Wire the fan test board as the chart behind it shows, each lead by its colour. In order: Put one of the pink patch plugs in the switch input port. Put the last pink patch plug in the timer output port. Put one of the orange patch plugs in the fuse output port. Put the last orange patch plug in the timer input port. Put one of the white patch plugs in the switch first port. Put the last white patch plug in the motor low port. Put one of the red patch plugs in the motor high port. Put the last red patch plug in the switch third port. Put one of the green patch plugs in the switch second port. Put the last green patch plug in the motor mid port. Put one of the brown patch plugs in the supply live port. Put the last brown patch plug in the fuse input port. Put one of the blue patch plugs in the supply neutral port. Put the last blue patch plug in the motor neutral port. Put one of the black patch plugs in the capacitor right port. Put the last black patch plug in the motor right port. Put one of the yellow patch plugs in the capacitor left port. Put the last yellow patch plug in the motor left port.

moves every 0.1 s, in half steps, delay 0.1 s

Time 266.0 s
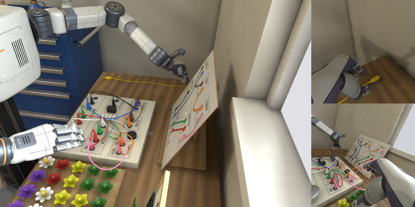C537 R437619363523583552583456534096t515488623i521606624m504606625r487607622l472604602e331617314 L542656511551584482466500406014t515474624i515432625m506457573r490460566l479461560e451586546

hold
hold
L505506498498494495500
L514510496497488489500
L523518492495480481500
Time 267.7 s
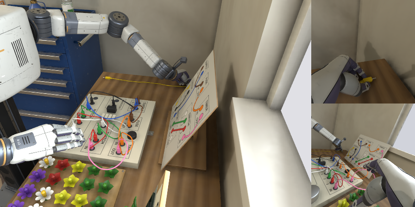C537 R437619363523583552583456534096t515488623i521606624m504606625r487607622l472604602e331617314 L549663509567574489484499401003t516466625i516441626m506457574r490460566l479461560e455595537

Lt499492497i501508497r500500499l500500499
Lt500484494i502514494m501500497r500500497l501500497
L500500500t501475489i504522489
L499494502501500503500t502469486i505527486m500500497r500500497l501500497
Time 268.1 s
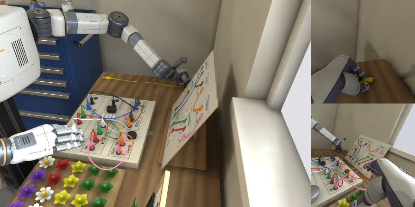C537 R437619363523583552583456534096t515488623i521606624m504606625r487607622l472604602e331617314 L549663509567574489484499401000t517465624i516444625m506457572r490460564l479461558e455595537

L495478502501500507500t502473489i505525488m500500497r500500497
L490460501502502513500t502483494i502518493m500500497l500500498
L481444501503506523500t502487496i502513495m500500497r500500497l500500498
L472434500507514536500i502513495m500500497l500499498
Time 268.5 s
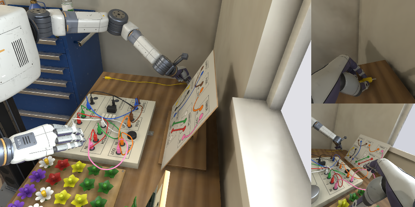C537 R437619363523583552583456534096t515488623i521606624m504606625r487607622l472604602e331617314 L548658510562578489483500401000t515464624i517443625m507456568r491460561l479461555e455592538

L463436500510526547500m500500497r500499497l500499498e487450527
L459446495511540554500t502483494i502516493m500500497l500499498e489450524
L456458493511552559500t503480492i503519492m500500497l500499498
L455466491511560559500t502486495i502513495m500499498r499499499
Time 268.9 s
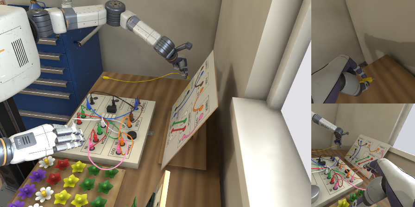C537 R437619363523583552583456534096t515488623i521606624m504606625r487607622l472604602e331617314 L539646509530594486463497407000t515465624i516443625m507456565r491459557l479459552e452583543

L456472489507568557500r499499499l500499499
L456476489505570553500m500499499
L456476489502574549500r500499499
L455476486500578546500r500498499
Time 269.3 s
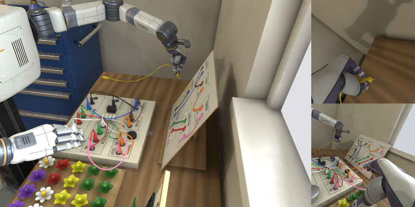C537 R437619363523583552583456534096t515488623i521606624m504606625r487607622l472604602e331617314 L528640507485598487429480433001t516465624i516443625m507455563r490458556l478458551e450578546

L452476487495578541500e494486506
L451476486493580537500e494486506
L451476486490582534500
L451478484487582532500
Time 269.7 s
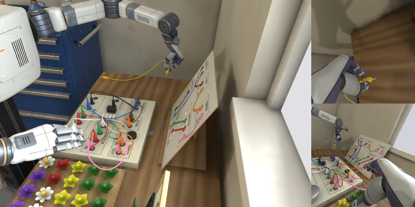C537 R437619363523583552583456534096t515488623i521606624m504606625r487607622l472604602e331617314 L517635505455589502413456480001t516465624i516443625m507455563r490457556l478458551e449576547

L452480483484580528500
L451482477482582524500
L451484473479582521500
L452486466475584516500t502486495e500498500
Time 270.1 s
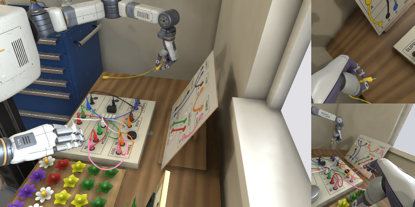C537 R437619363523583552583456534096t515488623i521606624m504606625r487607622l472604602e331617314 L506631501446581522426441534001t516465624i516443625m507455563r490457556l478458551e449576548

L453488462473582512500t503483494i503516494
L454488460470582508500t503480492i503519492
L453490462468580505500t503477491i504521490
L454488463464580503500t504475489i505524488
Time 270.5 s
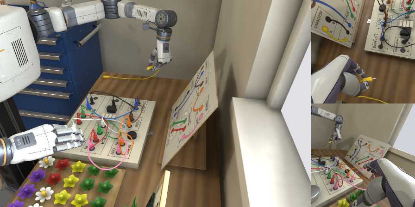C537 R437619363523583552583456534096t515488623i521606624m504606625r487607622l472604602e331617314 L497628494456583535464448577000t516464624i516443625m507455563r490457556l478458551e449577548

L452488464462580499500t504472488i506527487
L452488464459578495500t504471487i506528486
L452488466457576492500e487508515
L451488468455574491500
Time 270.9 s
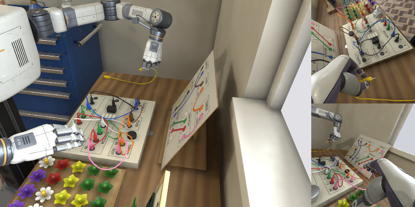C537 R437619363523583552583456534096t515488623i521606624m504606625r487607622l472604602e331617314 L488626487477593530513473595000t517464624i516443625m507455563r490457556l478458551e447580550

L452488471452572487500
L453488474451570484500
L453486478451568482500
L451486482447566480500
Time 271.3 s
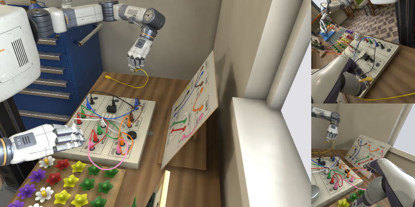C537 R437619363523583552583456534096t515488623i521606624m504606625r487607622l472604602e331617314 L479624480496600504558499581000t517464624i516443625m507455563r490457556l478458551e444583554

L450486483444564478500
L451486486442562477500e470506529
L451486486441560474500
L452486487440558471500
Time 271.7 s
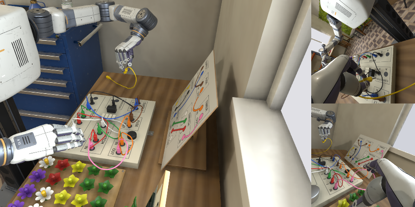C537 R437619363523583552583456534096t515488623i521606624m504606625r487607622l472604602e331617314 L469620475505593464589512545000t517464624i516443625m507455563r490457556l478458551e439585560

L455496486442552472500
L463510488449544476500
L472534489460532482500
L482558492473522487500t503474489i505525488
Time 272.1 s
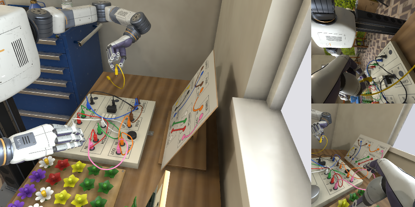C537 R437619363523583552583456534096t515488623i521606624m504606625r487607622l472604602e331617314 L460620471503572431600504509000t517464624i516443625m507455563r490457556l478458551e433587564

L490578497485512494500t501482493i503518492
L498590499495506497500t501487496i502513495
L500588500
L500578500e507514492
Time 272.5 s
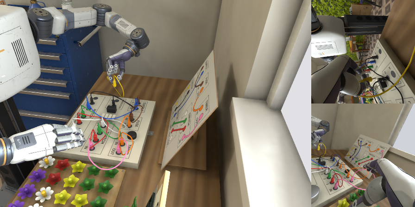C537 R437619363523583552583456534096t515488623i521606624m504606625r487607622l472604602e331617314 L458635470500565424600501500001t516465624i516443625m507455563r490457556l478458551e432592565

L500558500t502483494i503516494
L500536500t502485494i503514494
L500518500t501486495i502513495
L500506500t501487496
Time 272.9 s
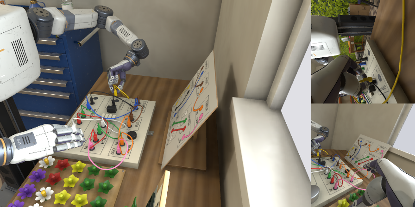C537 R437619363523583552583456534096t515488623i521606624m504606625r487607622l472604602e331616315 L458646470500565424600501500000t517464624i517443625m507455563r490457556l478458551e433594564

hold
L500500500
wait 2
L503500499498500499500
L504502497
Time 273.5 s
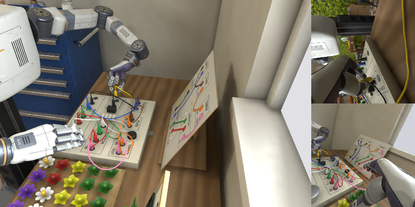C537 R437619363523583552583456534096t515488623i521606624m504606625r487607622l472604602e331616315 L458647470500565424600500501001t516465624i516443625m507455563r490457556l478458551e433595564

L501504498499500497500
L501506498
L500508500
L500510500
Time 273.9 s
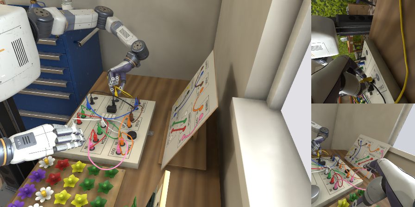C537 R437619363523583552583456534096t515488623i521606624m504606625r487607622l472604602e331616315 L459647470501564423600499501001t516465624i516443625m507455563r490457556l478458551e433595563

L500510500
L500510500
hold
L500504500
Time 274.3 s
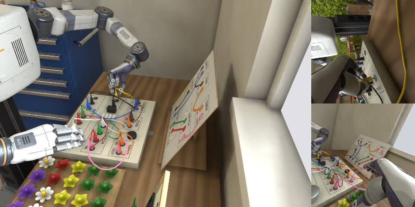C537 R437619363523583552583456534096t515488623i521606624m504606625r487607622l472604602e331616315 L459649470501564423600499500001t516465624i516443625m507455563r490457556l478458551e433595563

hold
L500502500
Lt502483494i503516494
L500504500t502479491i504520491
L500508500499498502500t502476490i504523489
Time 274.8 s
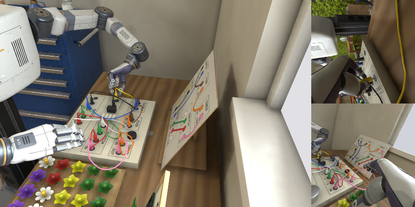C537 R437619363523583552583456534096t515488623i521606624m504606625r487607622l472604602e331616315 L459649470501564423600499501001t516465624i516443625m507455563r490457556l478458551e433596563

L503512499499498506500t503474488i505526487
L504512500499500513500t504472487i506529485
L504514500500500516500
L504514500501500519500
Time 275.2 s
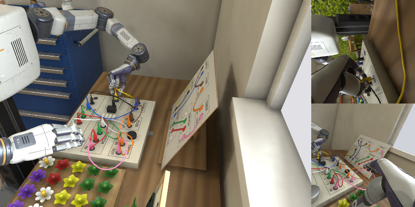C537 R437619363523583552583456534096t515488623i521606624m504606625r487607622l472604602e331616315 L458651470499564423600503501000t515463624i516443625m507455563r490457556l478458551e434597562

L501512498501500514500
hold
L501510498501500503500
hold
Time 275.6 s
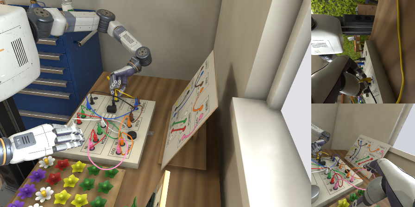C537 R437619363523583552583456534096t515488623i521606624m504606625r487607622l472604602e331616315 L459651470493563423599512501000t513463623i516443625m507455563r490457556l478458551e435598560

hold
L500504500500500500500t506479491i504522490
L500500500t502493498i501508498
L502494497503500502500t500501500i500499500
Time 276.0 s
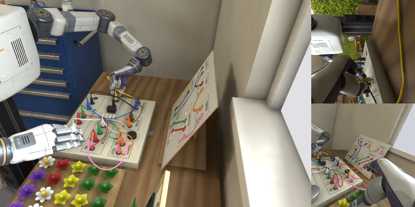C537 R437619363523583552583456534096t515488623i521606624m504606625r487607622l472604602e331616315 L459651470493563423599513501000t514463623i516443625m507455563r490457556l478458551e435598560

L501486494507500504500t499503500i499497500
L500480491509502505500t499503500i499497500
L500478491509502505500t501498500i500503499m500501512r500503510l501503509
L501484494506502506500t502493499i501508498m500501510r500503509l501503507
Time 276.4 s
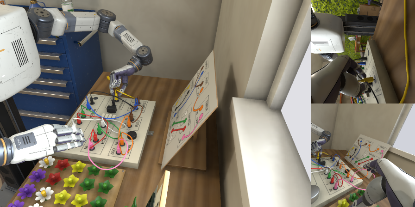C537 R437619363523583552583456534096t515488623i521606624m504606625r487607622l472604602e331616315 L459649469491566425599515501004t513466624i516440625m507455563r490457556l478458551e436598560

L501490498t503488497i502512496m500500504r500501504l500501503
L500498500502500501500t502486495i502513495m500500497r500500497l501500497
L500502500t501494498i501505498r500500497l501499497
Lm500500497r500500497l501499498
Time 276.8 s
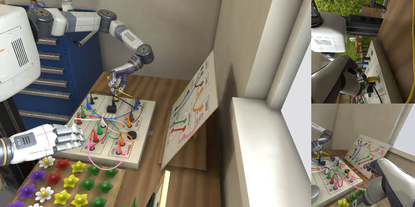C537 R437619363523583552583456534096t515488623i521606624m504606625r487607622l472604602e331616315 L459647468489568428599517501000t515462623i516445624m507456570r490459562l479461556e438598559

L500504500m500500497r500499497l500499498
L502506501m500500497l500500498
L502506501
L502508501t502493498i501508498m500500497r500499498l500499498
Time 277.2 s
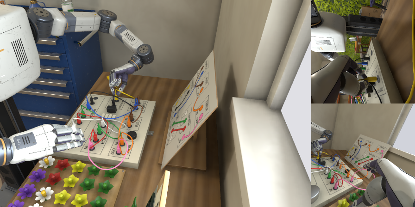C537 R437619363523583552583456534096t515488623i521606624m504606625r487607622l472604602e331616315 L459648468489568428599517501000t514461623i516444624m507456566r490459558l479460553e438598558

L502510501t502491497i501510497
L502514501t503489497i502512496m500499498
L503516502t504487496i503515494r499499499l500499499e504498497
L503518502t504486495i503517493
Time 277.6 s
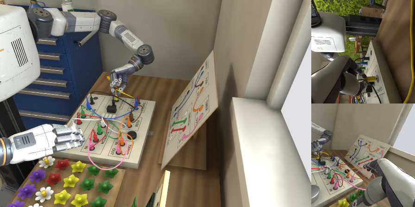C537 R437619363523583552583456534096t515488623i521606624m504606625r487607622l472604602e331616315 L459648468489568427599517501000t513460623i516444625m507456563r490458557l478459551e438598558

L503518502t504485494i503518492
L503520502
L504520500
hold
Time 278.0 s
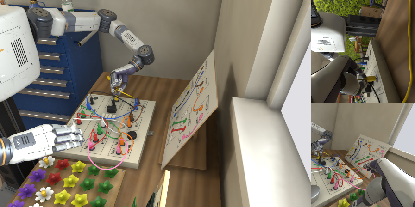C537 R437619363523583552583456534096t515488623i521606624m504606625r487607622l472604602e331617315 L459649469489568427599517500000t512459622i516443625m507455563r490457556l478458551e438598558

hold
L501516498
L499514502
hold
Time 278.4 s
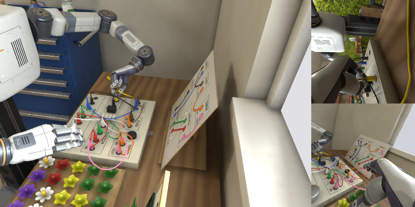C537 R437619363523583552583456534096t515488623i521606624m504606625r487607622l472604602e331617314 L460649468489568427599517500000t512458622i516443625m507455563r490457556l478458551e438598558

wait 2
Li503518493
L502510501t504492497i502513495m500500502r500501502l500501501
L502504501t503503501i500501499m499500504r500501504l501502505
L501498503t503511502i499494500m499503508r501503507l500501506
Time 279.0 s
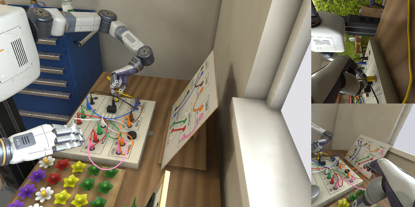C537 R437619363523583552583456534096t515488623i521606624m504606625r487607622l472604602e331617314 L459650468489568427599517501000t512459622i516443625m507455563r490458556l478458551e438598558

L502484505504500500500t503515502i499490501m500501508r500502507l501502507
L502468508508500498500t502514501i499490500m500500506r500501505
L500450512518500496500t500506500i499495500m500499503r500500502
L500440516531500494500i500499500m500500502r500499501
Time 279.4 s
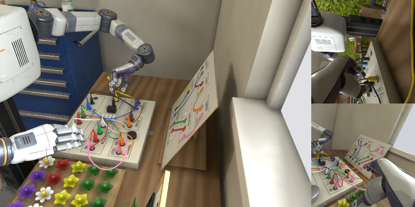C537 R437619363523583552583456534096t515488623i521606624m504606625r487607622l472604602e331617314 L460646469489570430599517501012t515473624i515434625m506457573r490460565l479461559e438597559

L497434521544498495500
L495438529556494495500t500499500r500500501
L486448549562486496500e499458506
L476464571563480498500
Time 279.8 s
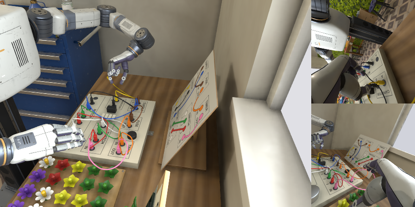C537 R437619363523583552583456534096t515488623i521606624m504606625r487607622l472604602e331617314 L459635475493587452599512507014t515474624i515433625m507457574r490460566l479461559e439590559

L465484595560474504500
L461500607556470506500
L462520609552466509500
L467538601549468511500
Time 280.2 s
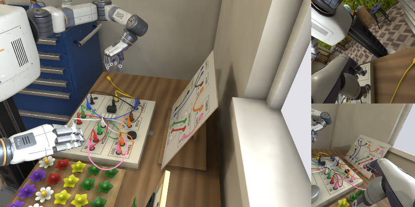C537 R437619363523583552583456534096t515488623i521606624m504606625r487607622l472604602e331616315 L453631494497600492596505528014t515473624i515433625m507457574r490460566l479461559e432585565

L470560586544472516500
L475572569540478515500
L482570549530484512500
L488562534520490509500
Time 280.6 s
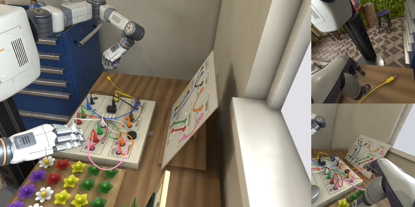C537 R437619363523583552583456534096t515488623i521606624m504606625r487607622l472604602e331616315 L447641513487597521588501547014t515473624i515433625m507457574r490460566l479461559e424585570

L491544520511496504500
L495526509
L498512503
hold
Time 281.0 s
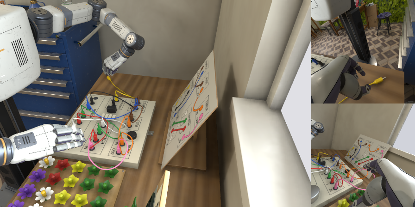C537 R437619363523583552583456534096t515488623i521606624m504606625r487607622l472604602e331616315 L445651519482593531586500551014t515473624i515433625m507457574r490460566l479461559e424587570

L500500500
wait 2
L499504502504500505500
L496512507513498510500
L493524512523498515500
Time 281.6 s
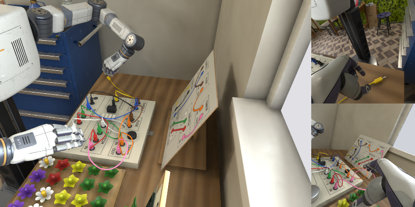C537 R437619363523583552583456534096t515488623i521606624m504606625r487607622l472604602e331616315 L444651519481593532586500551014t515473624i515433625m507457574r490460566l479461559e424587570

L490532517532498520500
L489536519534498521500e534516476
L488534518530496519500
L492528514521498512500
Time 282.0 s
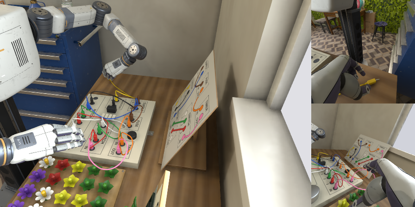C537 R437619363523583552583456534096t515488623i521606624m504606625r487607622l472604602e331616315 L442657523469582548585501553014t515473624i515433625m507457574r490460566l479461559e431591566

L493524508510498506500
L498516503503500502500
L499510502t500496500i500505500
L500506500
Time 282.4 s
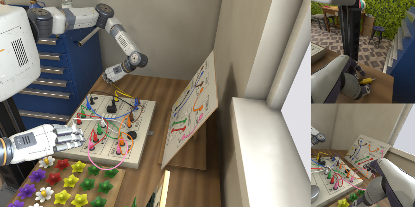C537 R437619363523583552583456534096t515488623i521606624m504606625r487607622l472604602e331616315 L441661525464575556584501554014t515473624i515433625m507457574r490460566l479461559e433593563

L500506500t500496500i500505500
L500504500t500497500i501505500
Lt500497500i501505500
Lt499496500i500505500
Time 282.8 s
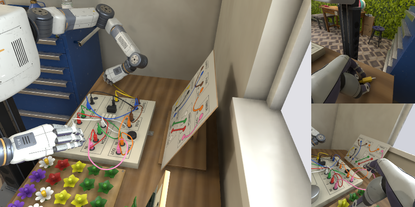C537 R437619363523583552583456534096t515488623i521606624m504606625r487607622l472604602e331616315 L441662525464575556584500554007t516469624i516439626m507457574r490460566l479461559e434593563

L500502500t499496500i500505500
Lt499496500i501505500
Lt499496499i501505498
Lt500488496i502512495m500500497r500499498l500499498
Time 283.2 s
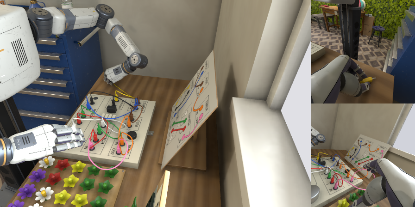C537 R437619363523583552583456534096t515488623i521606624m504606625r487607622l472604602e331616315 L441662525464575556584500554003t516467625i516443626m507457574r490460566l479461559e434593563

L500500500t501479492i504520491r500500497l501500497
L500494500498500499500t502470486i505528485m500500497r500500497l501500497
L502480497495500497500t501474489i505525488m500500497r500500497l501500497
L505462491488500493500t500483494i503517493m500500497r500500497
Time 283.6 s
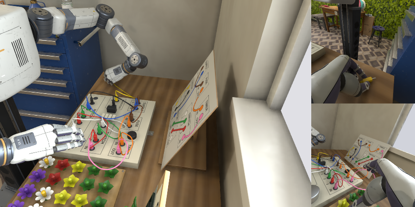C537 R437619363523583552583456534096t515488623i521606624m504606625r487607622l472604602e331617315 L441662525464575556584500554000t516465624i516444625m507457572r490460563l479461557e433593563

L504440484479502488500t500488496i502513495m500500497r500500497l500500498
L505418475467506481500t501488496m500500497r500500497l500500498
L502400467455512475500t502486495i503515494m500500497l500499498
L497390460441520469500t502483494i503518493m500500497r500499497l500499498
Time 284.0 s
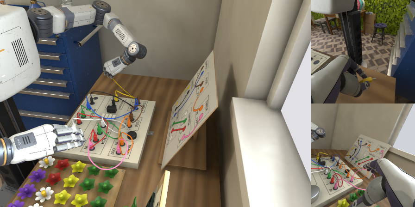C537 R437619363523583552583456534096t515488623i521606624m504606625r487607622l472604602e331616315 L442651522472585545585501552000t516466624i516444625m507456568r490460560l479461554e428588568

L491390451433526467500t502480492i504520491m500500497
L484400443431528468500t502477491i504523489l500499499
L479416431427530471500t502474489i505526487m500499498r499499499l500499499
L477436418424532476500t503471487i506528485
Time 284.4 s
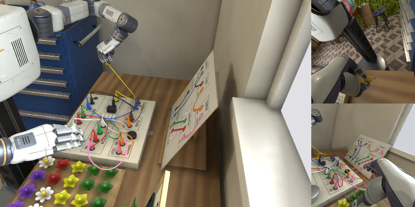C537 R437619363523583552583456534096t515488623i521606624m504606625r487607622l472604602e331617315 L441630510497600506593501537000t516465624i516444625m507456564r490459557l479460552e416582575

L478454405422532479500r500499499l500499499
L478470396422530484500r500498499
L481490400426528488500
L484510413438524493500
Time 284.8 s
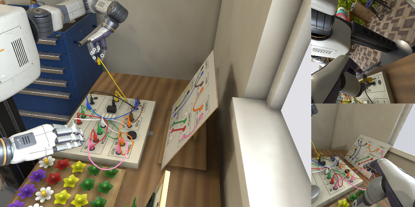C537 R437619363523583552583456534096t515488623i521606624m504606625r487607622l472604602e331617315 L437619490508588453599499515000t516465624i516444625m507455563r490458556l478458551e411581577

L489536434452518496500
L492562457469512499500
L497580477482506499500
L498590492
